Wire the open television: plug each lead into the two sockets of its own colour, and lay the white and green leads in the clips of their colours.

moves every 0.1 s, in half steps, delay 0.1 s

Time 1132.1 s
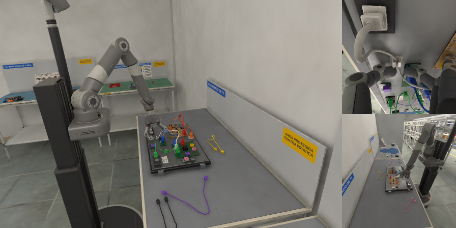C521 R464672581518594470598487517018t500481657i530615665m500522658r470618663e420515588

Rt500495501i500510491r500505496
Rt500499500i500505495r500501500
Ri500501499
R500500500i500502498r500498502
R500492500m500502502
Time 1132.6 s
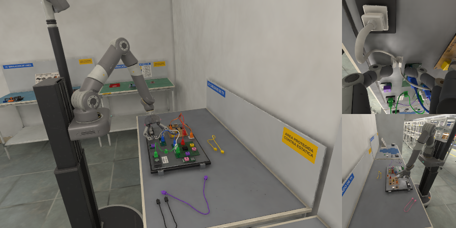C521 R464672581517594469598488517024t500475658i530623659m500522659r470625656e420515588

R500482503i500502498
R499468506503500500500i500502498m500501500
R497458510504500502500r500501499
R498448514511498504500m500499499
R498438514516498505500
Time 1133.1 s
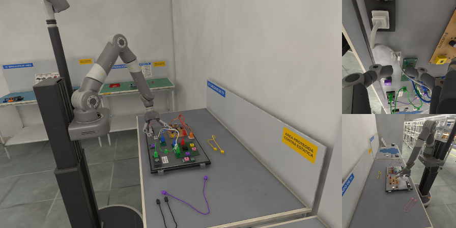C521 R464664583516595472598488517026t500475658i530623659m500524660r470624658e418509583

R500428510521498504500i500503497
R499420508525496503500r500502498
R498408511524494505500
R497400512518492504500
R494408525510484503500
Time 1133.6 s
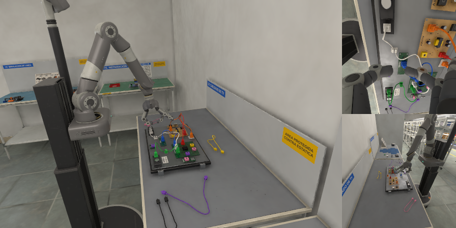C521 R463641587514599493597488519025t500475658i530622659m500523660r470623659e413493558

R489420538505474504500
R485446554501458504500
R483470563500444503500
R480488570502434503500
R478498574501430504500
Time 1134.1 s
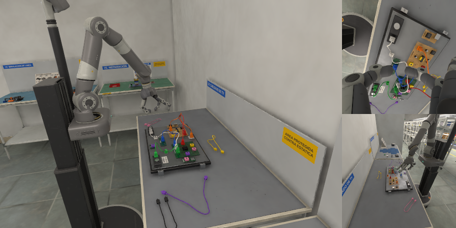C521 R459625600513599501583489554025t500475658i530622659m500523660r470623659e403487548

R480500576500430503500
R480500576501430504500
R478500574501428504500
R478500574501428502500
R478500574501430502500
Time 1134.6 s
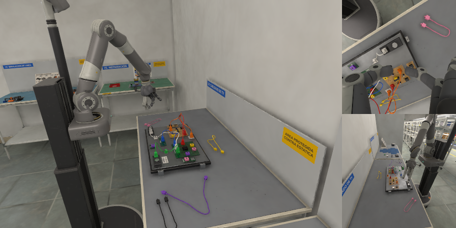C521 R453625621506600508530491595025t500475658i530622659m500523660r470623659e410490553

R480500576500428503500
R480500576500428503500
R480500576500430503500
R480506573498432501500
R480516570498438501500
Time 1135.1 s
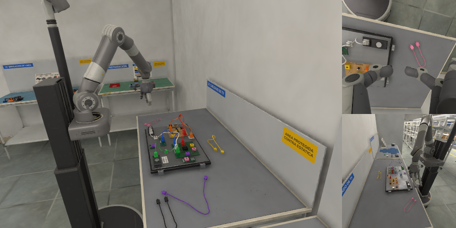C521 R447625643498600508462492592025t500475658i530622659m500523660r470623659e421498561

R483538560500450500500
R485564549500460500500
R487590540500474500500
R490610533502484499500
R490618530502488499500
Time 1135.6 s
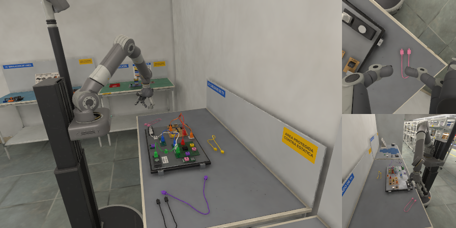C521 R443642657495600504430493571025t500475658i530622659m500523660r470623659e431512575

R491616527502490499500
R493604520502494499500
R495586516502496499500
R497558510502496499500
R500532503
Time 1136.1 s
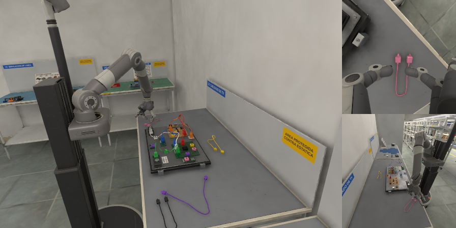C521 R441670664494600503424494565025t500475658i530622659m500523660r470623659e436532590

R500514500
hold
hold
hold
hold
R502512496500502500500
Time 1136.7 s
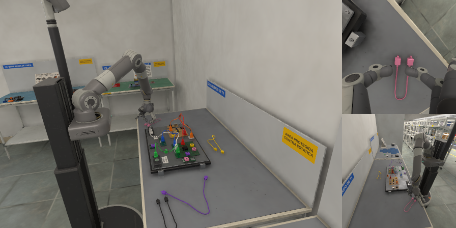C521 R441673664495600504424494564025t500475658i530622659m500523660r470623659e436534592

R502524496
R502530499
R500526500
R502516496
R507508492
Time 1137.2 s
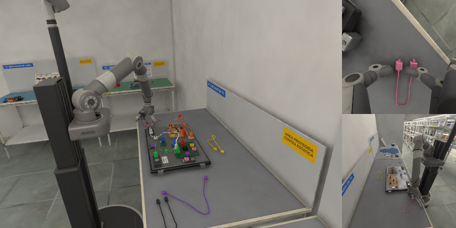C521 R441679663495600504424494565025t500475658i530622659m500523660r470623659e437538593

R515504486
R518504484
R513508490
R505510496
R500508500500502500500m500500501
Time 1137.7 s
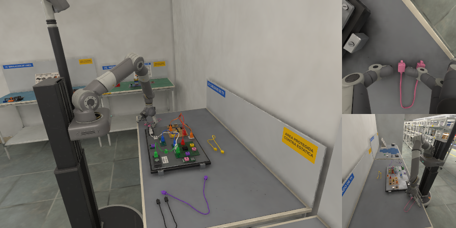C521 R444681661495600504424493565025t500475658i530622659m500523659r470623659e439539592

hold
R499500498
hold
Rt500504500i500502498m500496500r500502498
Rt500505500m500495500
Rm500495500
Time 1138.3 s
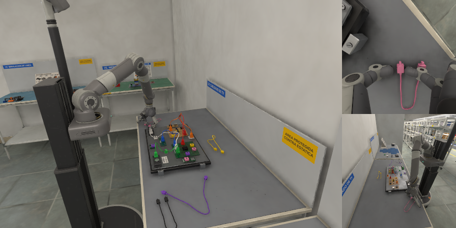C521 R444682661495600504425493565024t500475658i530622659m500522660r470623659e439539592

Rt500504500i500503497m500495500
Rt500503500m500495500
Rt500503500m500495500
Rt500499499m500499499
Rt500501498i500501499m500496497r500500499
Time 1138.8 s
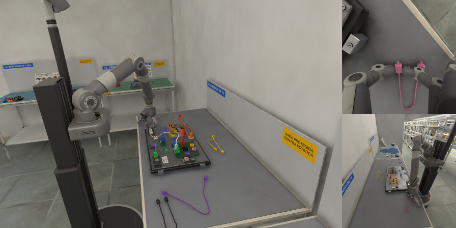C521 R444681661495600505425493565013t500480658i530621660m500517660r470622659e440539592

Rt500503497i500497502m500492495r500496503
Rt500505498i500494505r500493506
Rt500505498i500493505m500492497r500493505
Rt500506498i500495504r500495504
Ri500495503r500496503
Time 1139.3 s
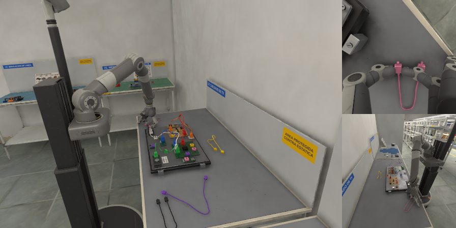C521 R444682661495600504425493565011t500480657i530614666m500515659r470614666e440539592

Ri500494504m500492497r500494504
R500502500r500497502
R500500500i500495503
R500492500r500498501
R500478500e503488490
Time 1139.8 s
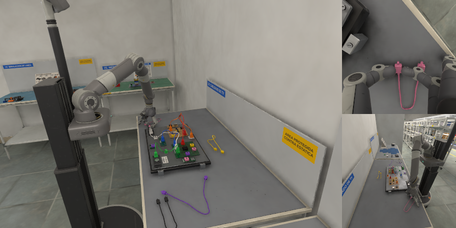C521 R444682661495600504425493565011t500481657i530607671m500515659r470608670e440539592

R500464497500508500500i500497502r500498501
R500454493500520500500i500497502r500497502
R499446486500534500500
R497446480497548500500i500499500r500497501
R497454470497558500500i500501499r500499500
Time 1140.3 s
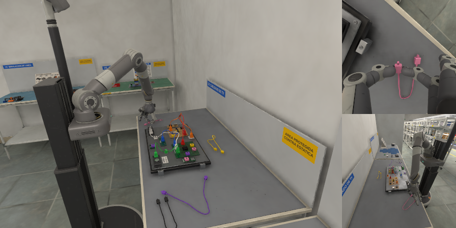C521 R444671659496600505435493576011t500481657i530602674m500515659r470604672e438531588

R494466459498564501500i500500499
R496480448498568501500i500498501r500496502
R497488442497568500500i500496502
R494494439497566500500i500495502
R491496439497566500500
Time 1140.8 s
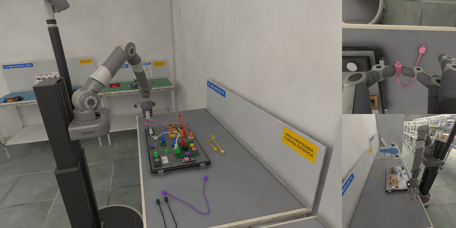C521 R443663647499600505492494599011t500481657i530600674m500515659r470600674e429517583

R494498439497564502500i500497501r500498501
R495500444498560501500
R496506455498550501500
R496510468498536501500
R498512481497520500500
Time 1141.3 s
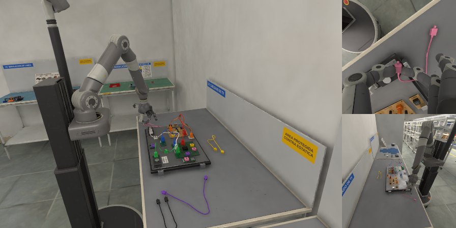C521 R442663632501600504548496588011t500481657i530596676m500515659r470597676e421510581

R498512491497508500500
R499508496500502500500
hold
R502500499500500500500
R500500500
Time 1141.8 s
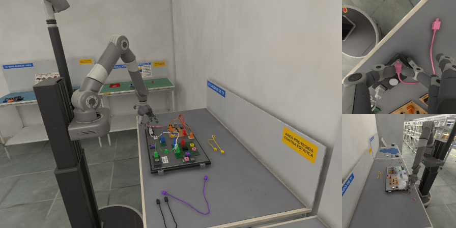C521 R441665629502600503557496582011t500481657i530596676m500515659r470597676e421510582

hold
hold
hold
hold
hold
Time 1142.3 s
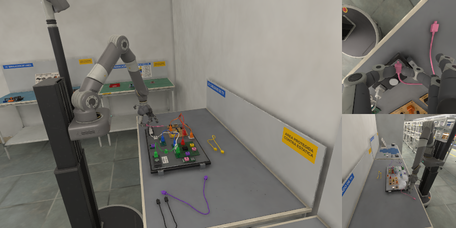C521 R441666629502600503557497582011t500481657i530596676m500515659r470597676e421510582

hold
hold
hold
hold
hold
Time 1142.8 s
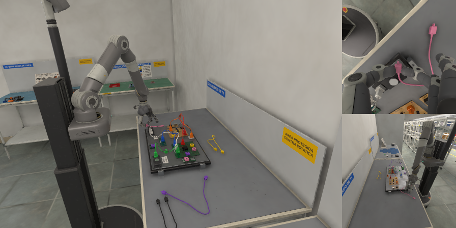C521 R441666629502600503557497582011t500481657i530596676m500515659r470597676e421510582

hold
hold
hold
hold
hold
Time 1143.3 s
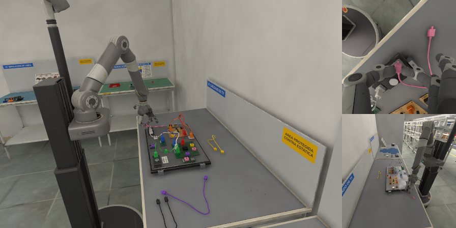C521 R441666629502600503557497582011t500481657i530596676m500515659r470597676e421510582

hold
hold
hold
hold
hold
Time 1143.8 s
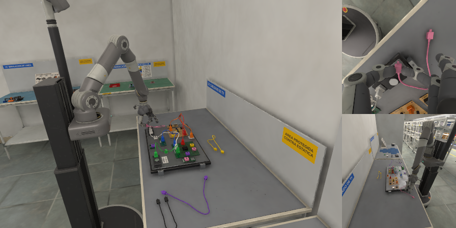C521 R441666629502600503557497582011t500481657i530596676m500515659r470597676e421510582

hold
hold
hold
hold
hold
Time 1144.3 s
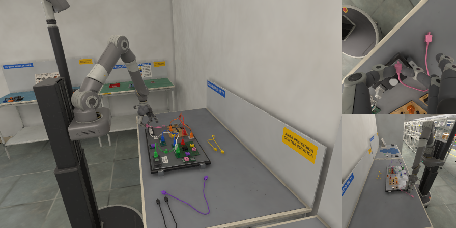C521 R441666629502600503557497582011t500481657i530596676m500515659r470597676e421510582

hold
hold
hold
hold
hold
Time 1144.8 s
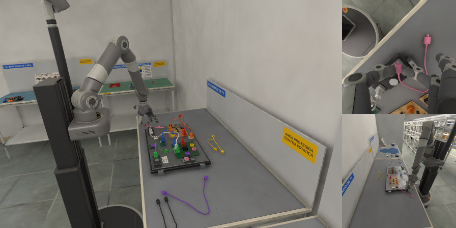C521 R441666629502600503557497582011t500481657i530596676m500515659r470597676e421510582

R500510500492502489500
R498520501487502480500e443514553
R495522504497500492500
R502520499510498510500
R508514494517498522500
